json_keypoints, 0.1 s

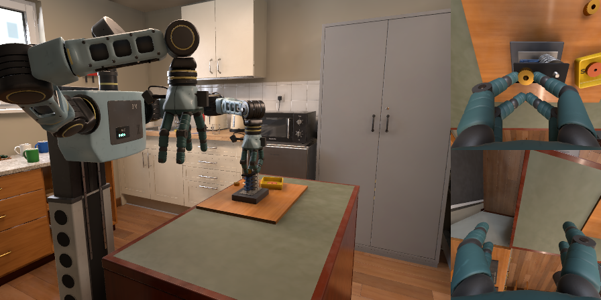R 482 -338 1144, 0 0 -100, 0 100 0, 112, tips 19 -66 131, 19 66 131, -19 66 131, -19 -66 131. L 538 141 989, 0 0 -100, 23 97 0, 17, tips 19 17 130, 19 -17 131, -19 -6 127, -19 6 127. Base. Camera 730 -905 1253, -27 95 -18, 96 27 -1
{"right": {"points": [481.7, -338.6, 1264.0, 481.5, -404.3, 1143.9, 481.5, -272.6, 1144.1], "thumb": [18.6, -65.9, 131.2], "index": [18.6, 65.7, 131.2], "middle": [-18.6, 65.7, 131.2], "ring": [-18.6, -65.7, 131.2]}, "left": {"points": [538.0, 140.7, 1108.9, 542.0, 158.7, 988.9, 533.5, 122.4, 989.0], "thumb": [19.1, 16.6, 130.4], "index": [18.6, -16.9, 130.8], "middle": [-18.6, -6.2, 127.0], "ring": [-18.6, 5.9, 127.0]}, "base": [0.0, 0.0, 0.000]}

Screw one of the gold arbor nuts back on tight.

{"right": {"points": [481.5, -338.5, 1264.3, 481.2, -404.2, 1144.2, 481.3, -272.5, 1144.4]}, "left": {"points": [535.2, 134.5, 1109.4, 540.7, 143.5, 989.4, 528.9, 125.4, 989.5], "thumb": [18.5, -7.4, 118.1], "index": [18.6, 18.1, 109.9], "middle": [-18.6, 16.0, 112.5], "ring": [-18.6, -16.4, 112.0]}, "base": [-0.2, 0.1, 0.000]}
